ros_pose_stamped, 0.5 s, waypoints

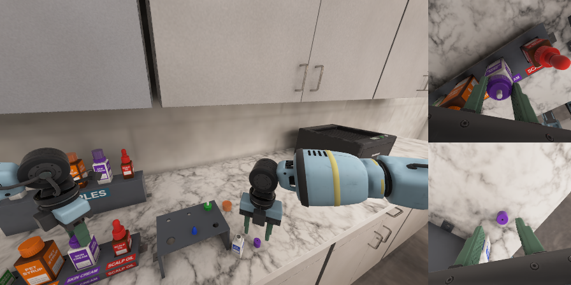R 522 -134 55, 0 0 -100, -37 -93 0, 51. L 464 350 113, 1 -1 -100, -40 -92 0, 38. Base. Camera 199 0 472, 94 0 -34, 0 -100 0
right_pose: {position: {x: 0.5225, y: -0.1339, z: 0.0551}, orientation: {x: 0.982, y: -0.188, z: -0.001, w: 0.000}}
right_gripper: {position: 0.0508}
left_pose: {position: {x: 0.4638, y: 0.3502, z: 0.1130}, orientation: {x: 0.979, y: -0.204, z: 0.004, w: 0.002}}
left_gripper: {position: 0.0375}
base: {forward: 0.0000, left: 0.0000, turn_left: 0.000}

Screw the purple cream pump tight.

right_pose: {position: {x: 0.5223, y: -0.1338, z: 0.0556}, orientation: {x: 0.982, y: -0.188, z: 0.000, w: 0.000}}
left_pose: {position: {x: 0.4638, y: 0.3501, z: 0.1130}, orientation: {x: 0.978, y: -0.207, z: 0.004, w: -0.001}}
left_gripper: {position: 0.0555}
base: {forward: 0.0001, left: 0.0001, turn_left: 0.000}
